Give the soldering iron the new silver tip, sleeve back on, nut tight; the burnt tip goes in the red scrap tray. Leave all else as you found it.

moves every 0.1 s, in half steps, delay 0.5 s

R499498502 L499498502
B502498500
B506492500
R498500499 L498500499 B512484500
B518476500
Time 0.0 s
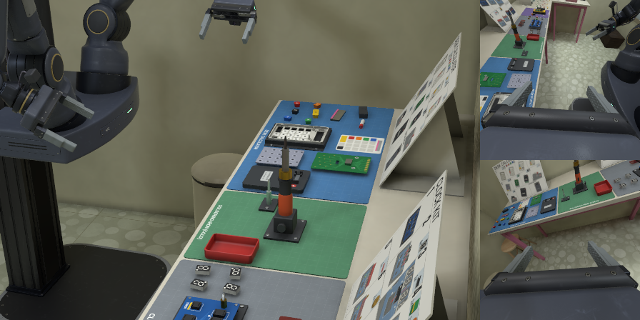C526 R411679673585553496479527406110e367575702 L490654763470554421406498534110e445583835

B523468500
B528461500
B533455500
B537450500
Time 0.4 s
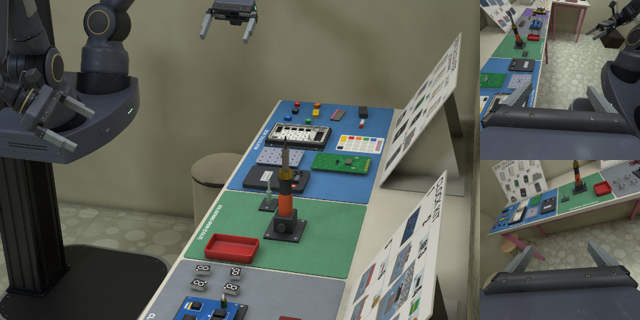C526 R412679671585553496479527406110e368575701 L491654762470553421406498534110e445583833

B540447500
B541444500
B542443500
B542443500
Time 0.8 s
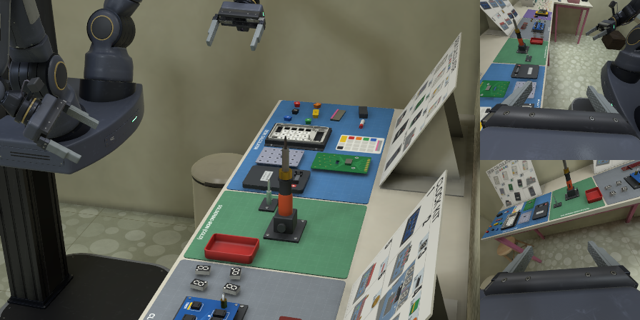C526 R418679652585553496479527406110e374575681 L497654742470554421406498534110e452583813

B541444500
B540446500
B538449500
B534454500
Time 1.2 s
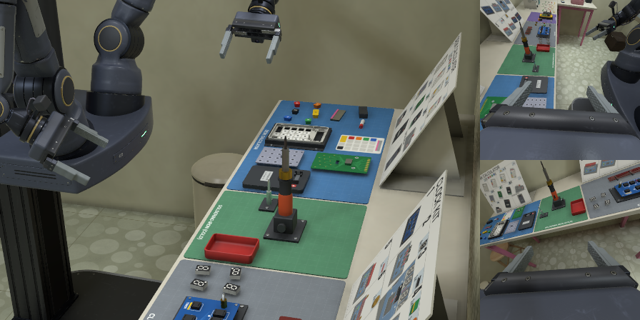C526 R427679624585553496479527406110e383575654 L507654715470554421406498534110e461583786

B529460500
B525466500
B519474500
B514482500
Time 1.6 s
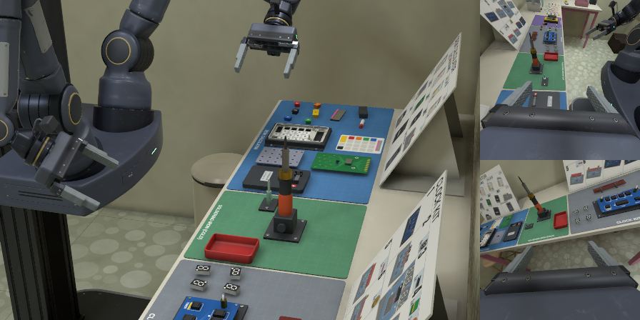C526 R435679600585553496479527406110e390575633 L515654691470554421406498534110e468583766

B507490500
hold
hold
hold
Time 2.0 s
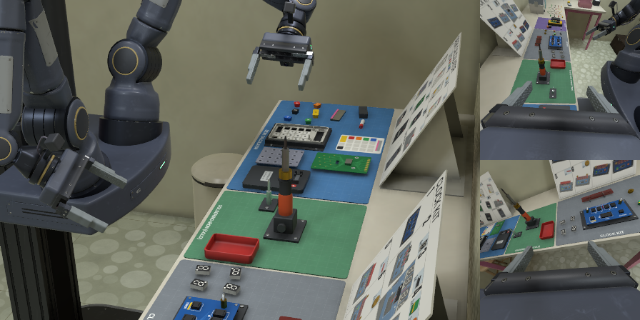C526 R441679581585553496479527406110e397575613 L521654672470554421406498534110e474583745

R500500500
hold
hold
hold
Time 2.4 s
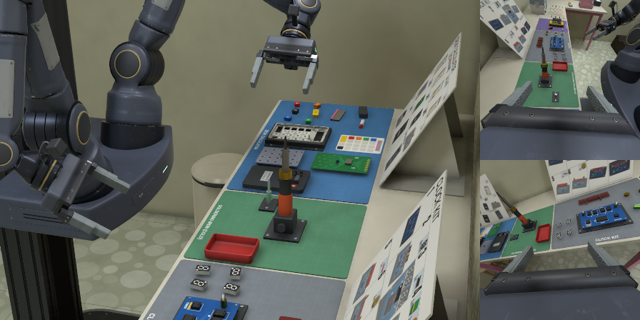C526 R443679578585553496479527406110e399575607 L522654668470554421406498534110e476583739

L497498490505502496460
L499500477513504492460
L497500459521508488460
L497502449526510484460
L498500440530512482464
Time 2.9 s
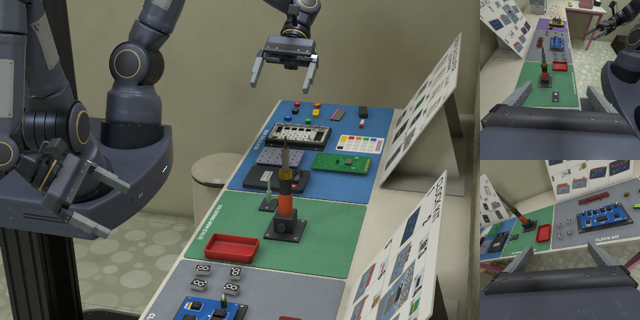C526 R443679577585553496479527406110e399575607 L522654668470554421406498534110e477583739

L498500437531512480500
L499500438532512479500
L499500438532514479500
L499498438532512479500
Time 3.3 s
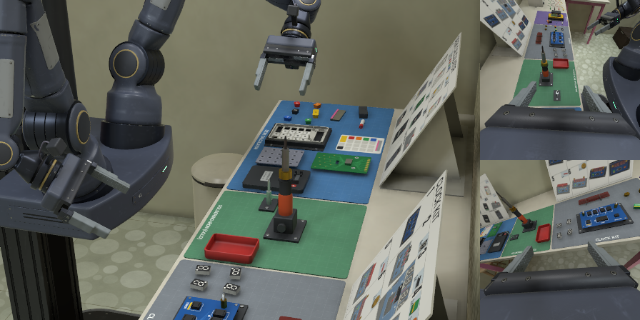C526 R443679578585553496479527406110e399575607 L522654664471561427407499537086e476582737

L499498438533512481500
L501498440533512481500
L500500441531512480500
L500504441532512479500
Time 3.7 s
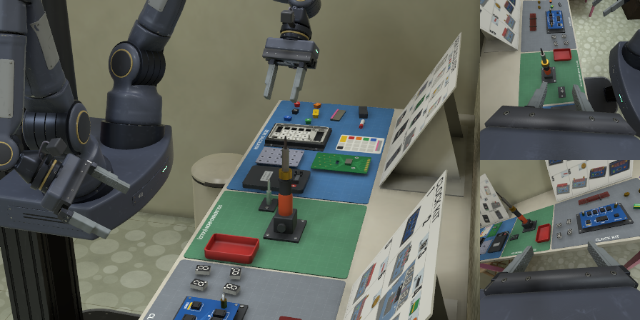C526 R443679577585553496479527406110e399575607 L522654651475579445411503545050e477582726

L500512441532514479500
L502532441531514480500
L503552446527512482500
L501576467518506488500
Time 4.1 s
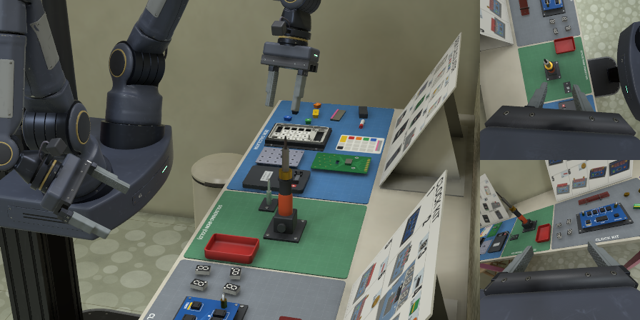C526 R443679577585553496479527406110e399575607 L523654637482593468416503554050e478584710

L499588487509502494500
L499574502
L499554502
L499528502
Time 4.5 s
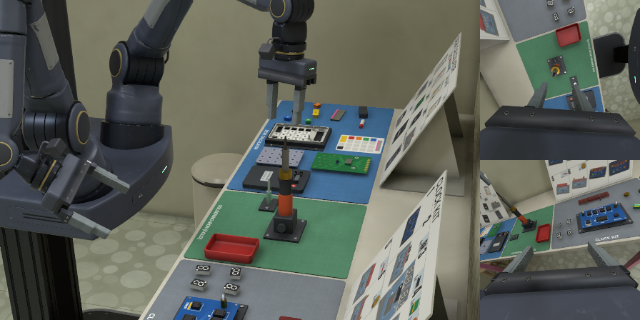C526 R443679577585553496479527406110e399575607 L523659623496600494422501563050e477592686

L498514503
hold
hold
L499498502
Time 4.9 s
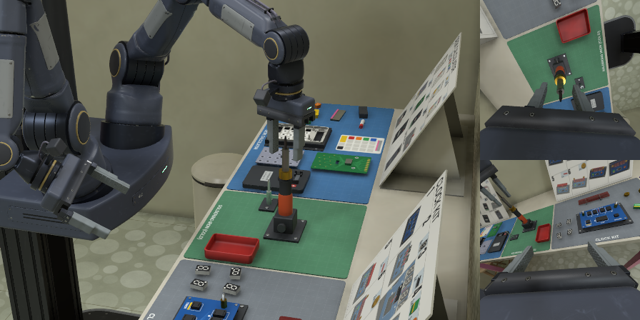C526 R443679577585553496479527406110e399575607 L523674620500600501424499565050e478596681

hold
hold
hold
L498498503
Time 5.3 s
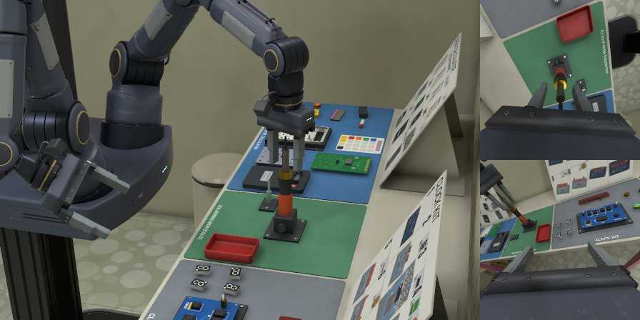C526 R443679577585553496479527406110e399575607 L523678620500600500424500565050e479597680

L497496505
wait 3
L500502503500500500485
L500506503500504500500
L500506503498524499500
L499502502498548499500
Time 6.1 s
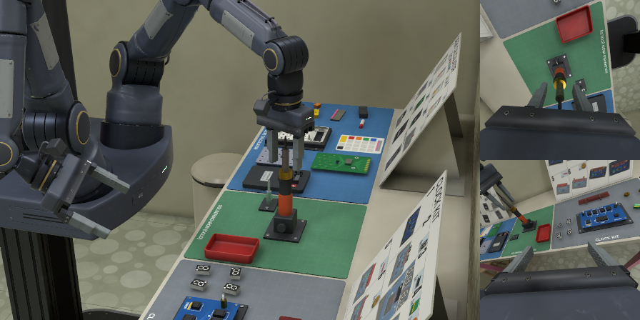C526 R443679577585553496479527406110e399575607 L523678620500600500424500565050e478597681

L500500503500578500500
L499500502500602500500
L499502502500614500500
L498502503500616500500
L499502504500616500500
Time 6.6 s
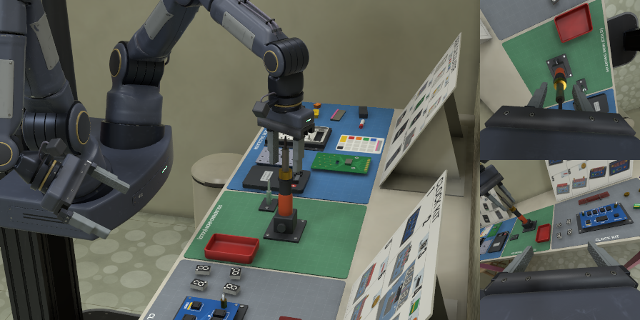C526 R443679577585553496479527406110e399575607 L523679620500600500432500573045e480597681

L499500502500616500500
L499500502500616500500
L499502502500614500500
L498502503500616500500
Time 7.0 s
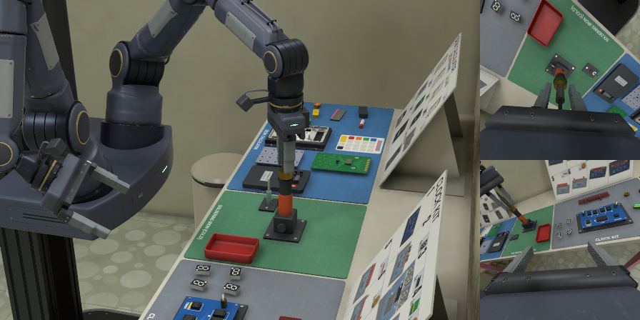C526 R443679577585553496479527406110e399575607 L523679620500600500487500599035e483598683

L498502503500614500500
L500502503500618500500
L499502502500616500500
L499502502500616500500
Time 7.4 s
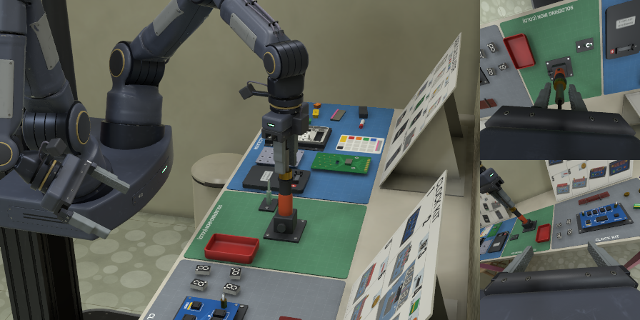C526 R443679577585553496479527406110e399575607 L523680620500600500573500569035e489600687

L498502503500616500500
L498502503498614499500
L498502503498614499500
L499502502500618500500
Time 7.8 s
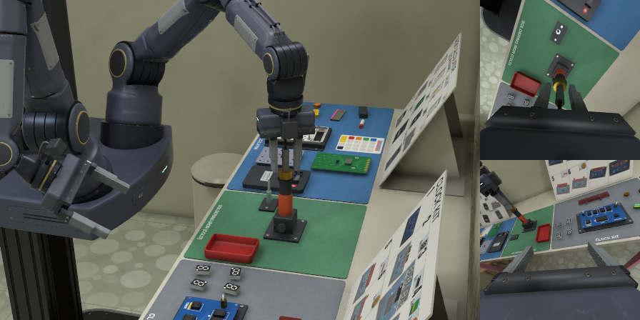C526 R443679577585553496479527406110e399575607 L523681620500600500600500503035e492602689

L499502502500614500500e523524509
L500500503500616500500
L499500504500612500500
L499502502500594500500
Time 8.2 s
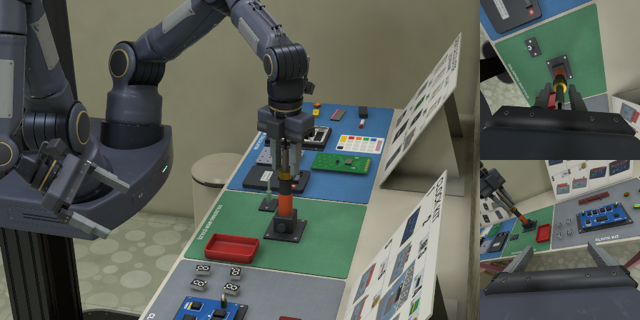C526 R443679577585553496479527406110e399575607 L523681620500600500561499421035e497606693

L497502500500566500500
L499500502500536500500
L498498503500514500500
hold
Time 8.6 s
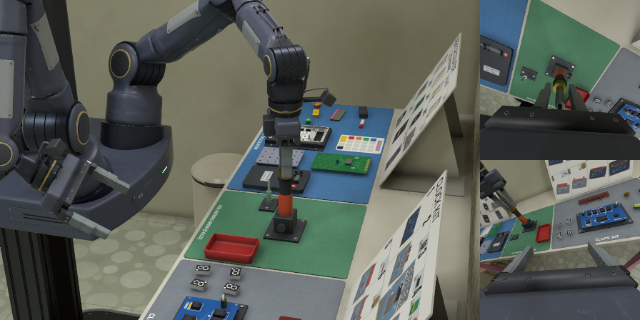C526 R443679577585553496479527406110e399575607 L523682620500600500483500401035e501610694

L499498502500500500465
L499498502
hold
hold
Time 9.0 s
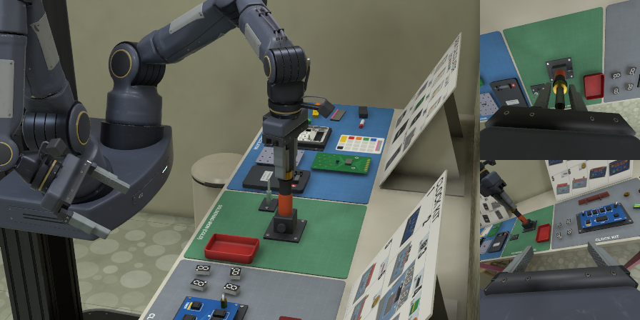C526 R443679577585553496479527406110e399575607 L523682620500600500446500416035e503611695

L499498504498496499500
L499498504498474499500
L499498504500448500500
L499498504500418500500
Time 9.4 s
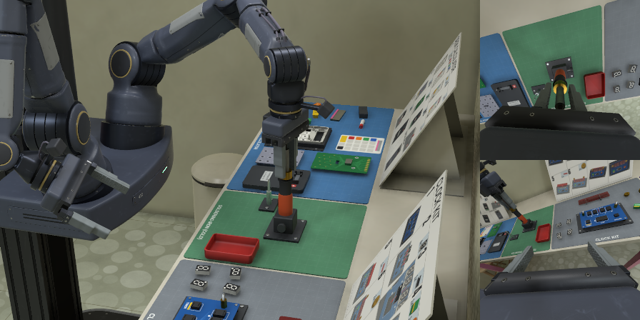C526 R443679577585553496479527406110e399575607 L523682620500600500444500417027e503612695

L498498503500398500500
L499498502500388500500
L499498502500384500500e487488491
L499498502500382500500
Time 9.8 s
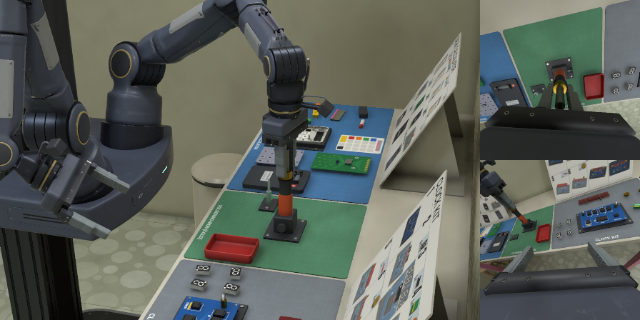C526 R443679577585553496479527406110e399575607 L523682620500600500450500413026e502611695

L499498502500384500500
L499498502500384500500
L500498503500382500500
L500498503500384500500
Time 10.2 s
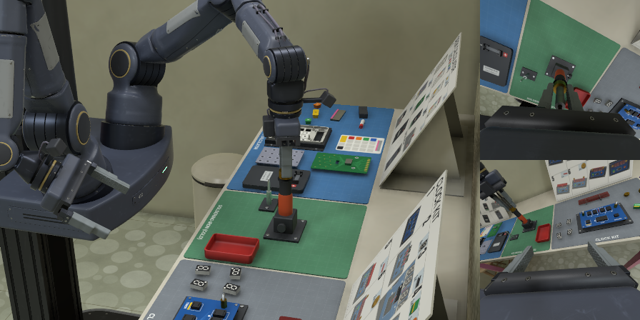C526 R443679577585553496479527406110e399575607 L523682620500600500526500403025e499607693

L500498503500384500500
L500498503500384500500
L500498503500384500500
L500498503500384500500
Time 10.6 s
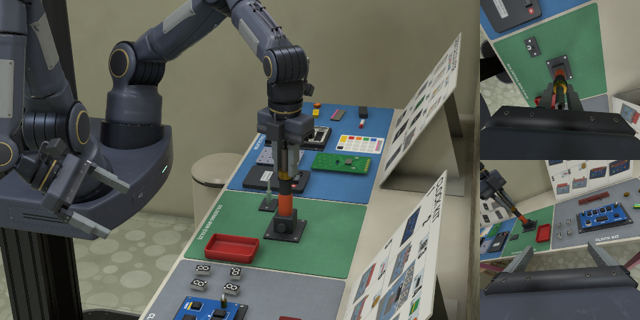C526 R443679577585553496479527406110e399575607 L523682620500600500589500454025e495604691

L500498503500384500500
L500498503500386500500
L500498503500386500500
L500498503501382498500
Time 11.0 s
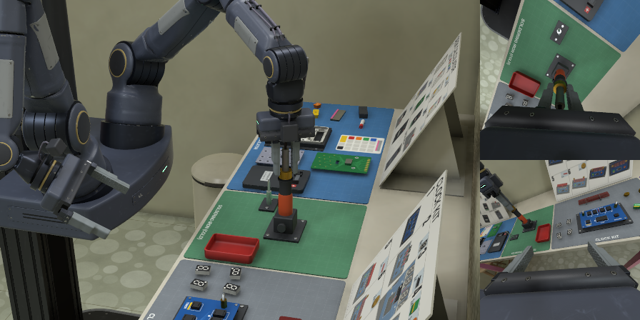C526 R443679577585553496479527406110e399575607 L523682620500600500594500535025e490601688

L500498503501384498500
L500498503501382498500
L500498503501384498500e480496486
L500498503501384498500
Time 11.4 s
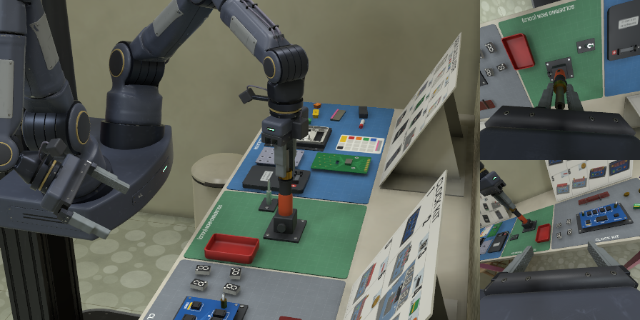C526 R443679577585553496479527406110e399575607 L523682620500600500537500593025e485599684

L500498503500382500500
L500498503500386500500
L500498503500386500510
L499498504501406498508
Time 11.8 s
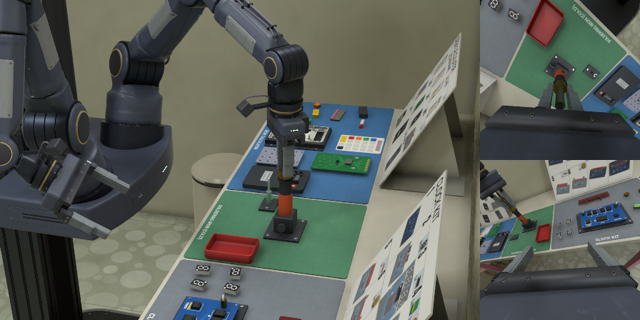C526 R443679577585553496479527406110e399575607 L523682620500600500456500590025e481598681

L499498504501428498500
L499498504500460500500
hold
hold
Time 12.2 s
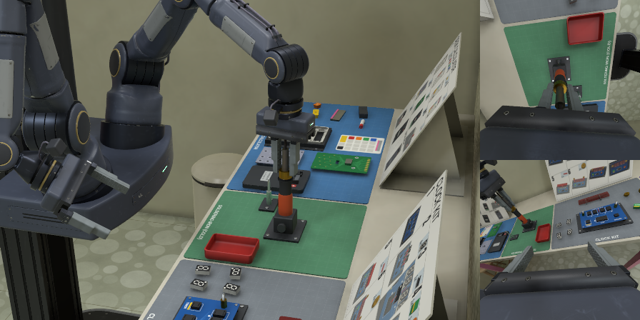C526 R443679577585553496479527406110e399575607 L523682620500600500407500537025e477598678

hold
hold
L499500502500524500500
L499500502500552500500
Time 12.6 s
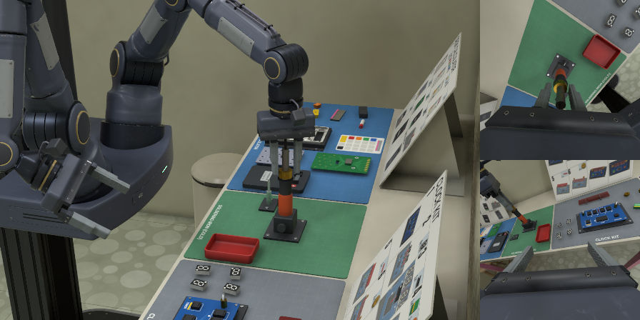C526 R443679577585553496479527406110e399575607 L523682620500600500401500486034e474597675

L499498502500582500500
L499498502500604500500
L499498504500614500500
L498498503500616500500
L499498502498614499500
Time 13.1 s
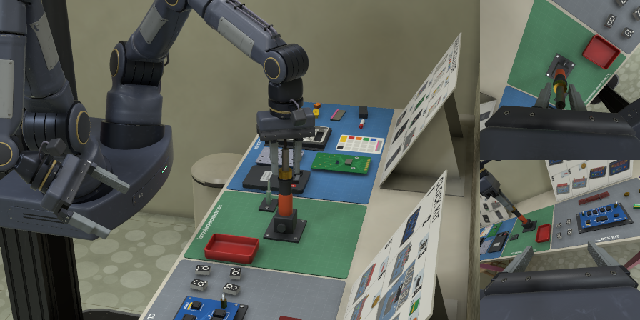C526 R443679577585553496479527406110e399575607 L523682620500600500400500496033e475598676

L499498502498614499500
L500498503500614500500
L498500503500616500500
L498500503500616500500
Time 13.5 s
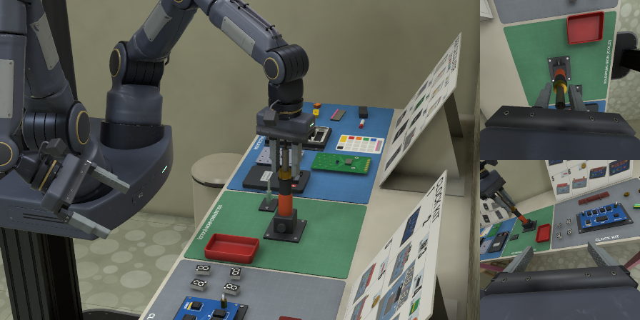C526 R443679577585553496479527406110e399575607 L523682620500600500417500556033e478598679

L498498503500616500500
L499498502500616500500
L499500502500614500500
L499500502500616500500
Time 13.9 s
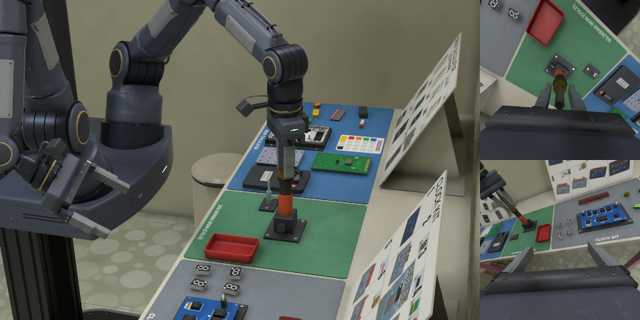C526 R443679577585553496479527406110e399575607 L523682620500600500496500600033e484599684

L499498502500616500500
L498498503500618500500
L498498503500618500500
L499498502498616499500
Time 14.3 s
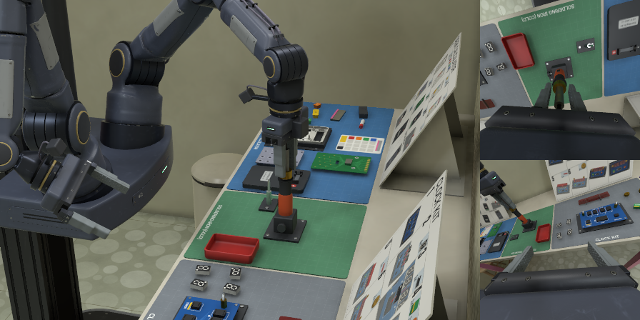C526 R443679577585553496479527406110e399575607 L523682620500600500564500577033e488600686

L500498503498618499500
L498500503501616498500
L498500503501616498500e524522512
L499498502500614500500
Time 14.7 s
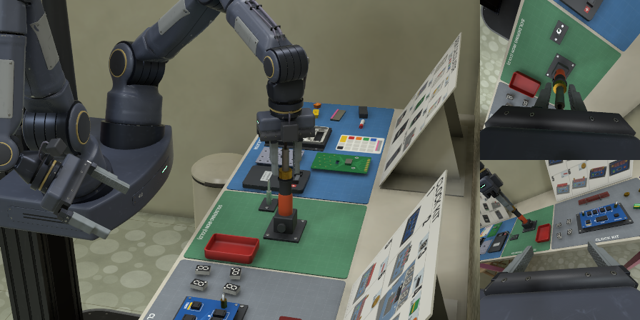C526 R443679577585553496479527406110e399575607 L523682620500600500600500505033e493602689

L500498503500616500500
L499498502500614500500
L498500503500614500466
L499500502500596500500
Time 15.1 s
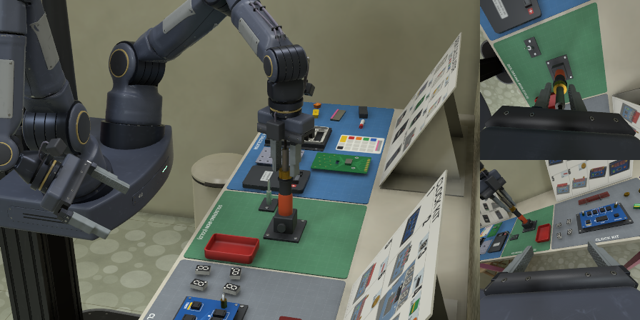C526 R443679577585553496479527406110e399575607 L523682620500600500562500422033e498606692

L499498502500572500500
L499498502500540500500
L498498503500510500500
L498498503500478500500
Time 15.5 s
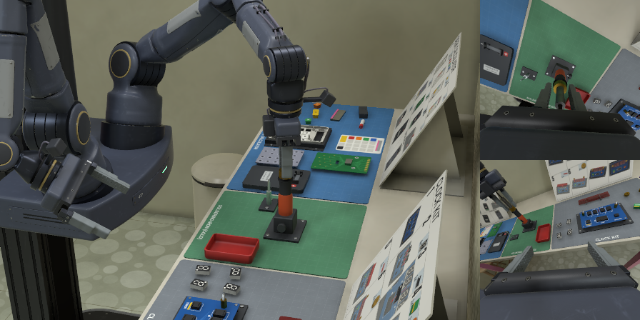C526 R443679577585553496479527406110e399575607 L523682620500600500485500401033e502610694

L498498503500448500500
L498498503498418499500
L498498503498396499500
L498498503500386500500
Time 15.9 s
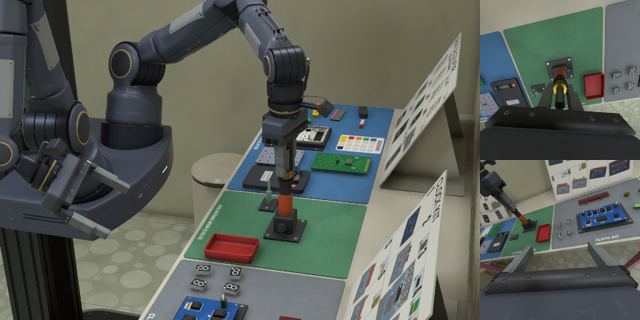C526 R443679577585553496479527406110e399575607 L523682620500600500445500417026e503612695

L498498503499382502500
L498498503499382502500e487488494
L498498503500384500500
L499498504500386500500
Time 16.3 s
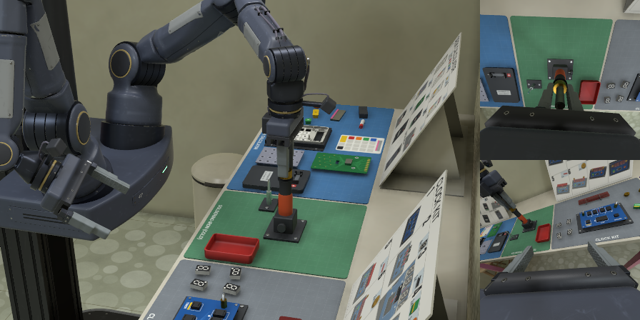C526 R443679577585553496479527406110e399575607 L523682620500600500475500403025e501610694

L499498504500384500500
L499498504500382500500
L498498503500382500500
L498498503500386500500
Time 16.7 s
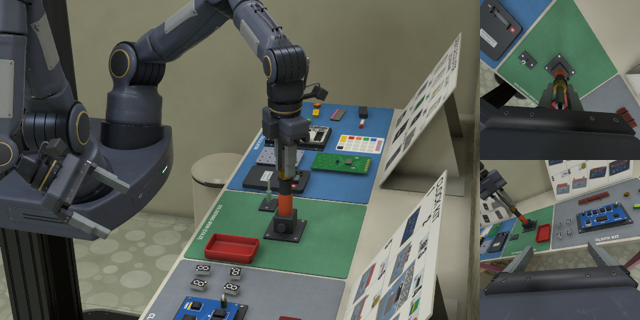C526 R443679577585553496479527406110e399575607 L523682620500600500555500416025e498606693

L498498503500384500500
L498498503500384500500
L499498504500384500500
L499498504500386500500
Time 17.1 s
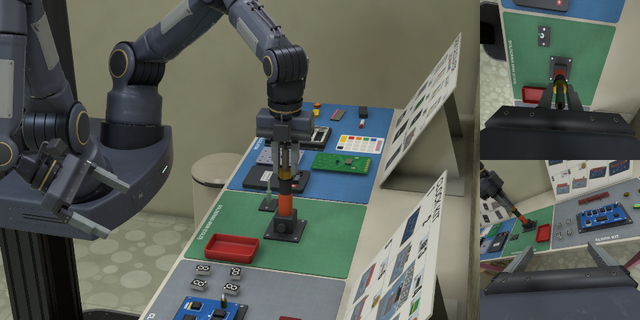C526 R443679577585553496479527406110e399575607 L523682620500600500599500485025e494603690

L498498503500384500500
L498498503500384500500
L498498503500382500500
L498498503500386500500e483496486
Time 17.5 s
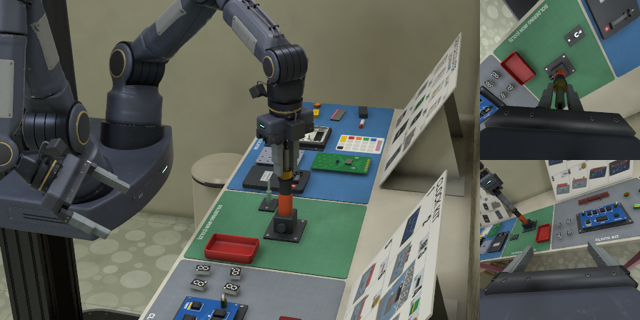C526 R443679577585553496479527406110e399575607 L523682620500600500578500563025e489600687

L499498504500382500500
L499498504500386500500
L499498504500384500500
L499498504500382500500
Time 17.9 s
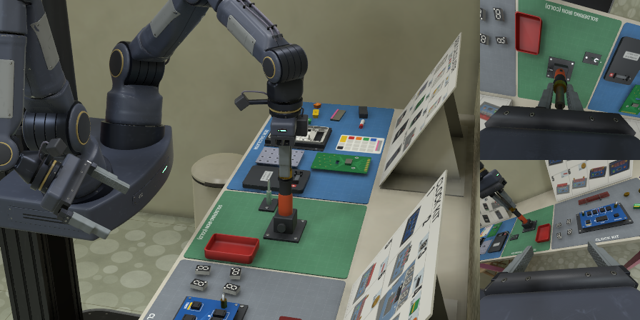C526 R443679577585553496479527406110e399575607 L523682620500600500506500600025e484599684

L499498504500386500510
L499498504500404500508
L499498504500430500500
L499498504500462500500
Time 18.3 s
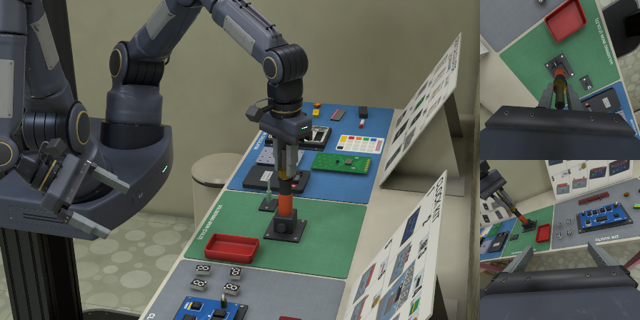C526 R443679577585553496479527406110e399575607 L523682620500600500431500572025e480598680

hold
hold
hold
hold
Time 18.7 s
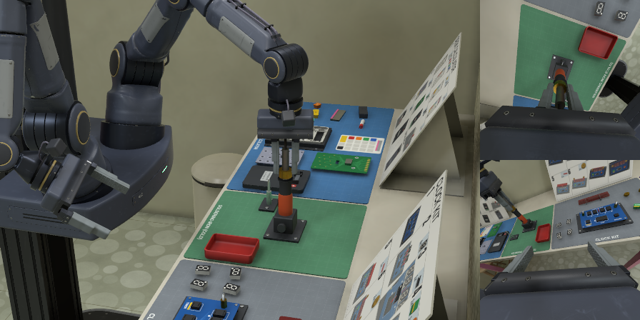C526 R443679577585553496479527406110e399575607 L523682620500600500400500502025e475597677

hold
L499500502500524500500
L499500502500552500500
L499498502500582500500
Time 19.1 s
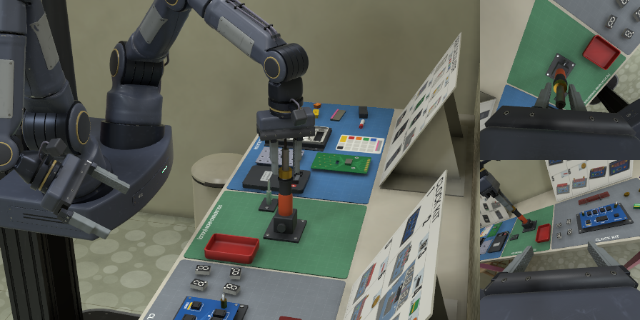C526 R443679577585553496479527406110e399575607 L523682620500600500401500485033e474597676

L498496503500602500500
L498498503500614500500
L499498502500616500500
L499498502500616500500
L499498502500616500500
